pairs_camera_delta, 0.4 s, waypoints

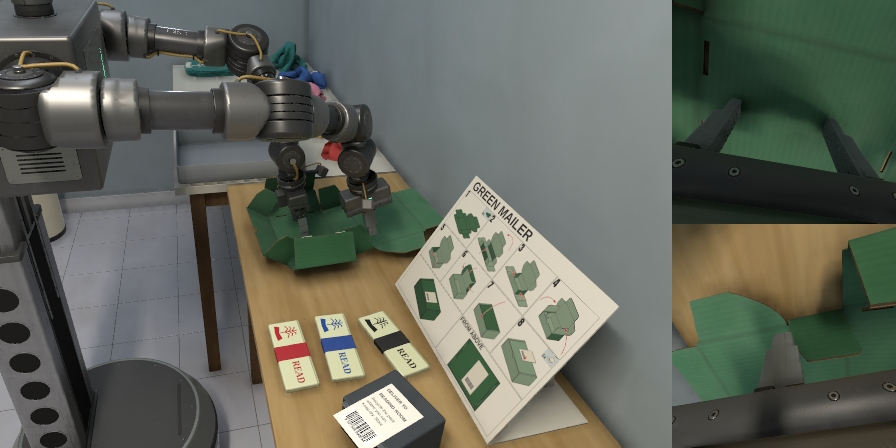R 86 13 1253, 19 77 60, -93 33 -13, 0. L -91 5 1349, 12 82 56, 28 51 -81, 90. Base. Camera 1529, 5 -85 -52

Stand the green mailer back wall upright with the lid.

R: position x=-32 y=-13 z=-20 rotation rx=+1.5 ry=+2.2 rz=-3.1 grip=+1 | L: position x=+0 y=+6 z=+5 rotation rx=-0.1 ry=+0.2 rz=+0.1 grip=+1 | base forward=+0 left=+0 turn_left=+0.0
